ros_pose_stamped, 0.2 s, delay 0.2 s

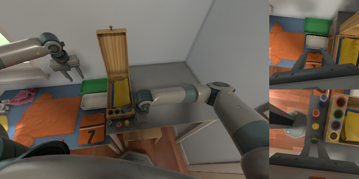R 371 42 37, -3 10 -99, 95 31 0, 27. L 525 471 196, 15 10 -98, 54 -84 0, 59. Base. Head 10 52. Camera 130 16 676, 60 11 -79, 17 -98 0
right_pose: {position: {x: 0.3705, y: 0.0417, z: 0.0372}, orientation: {x: -0.588, y: -0.807, z: -0.031, w: 0.041}}
right_gripper: {position: 0.0271}
left_pose: {position: {x: 0.5252, y: 0.4713, z: 0.1955}, orientation: {x: -0.956, y: -0.280, z: -0.084, w: 0.025}}
left_gripper: {position: 0.0592}
base: {forward: 0.0000, left: 0.0000, turn_left: 0.000}
head: {pan: 0.174, tilt: 0.907}

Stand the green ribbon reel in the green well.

right_pose: {position: {x: 0.3699, y: 0.0422, z: 0.0425}, orientation: {x: -0.588, y: -0.807, z: -0.030, w: 0.041}}
right_gripper: {position: 0.0218}
base: {forward: -0.0001, left: 0.0001, turn_left: 0.001}
head: {pan: 0.172, tilt: 0.907}
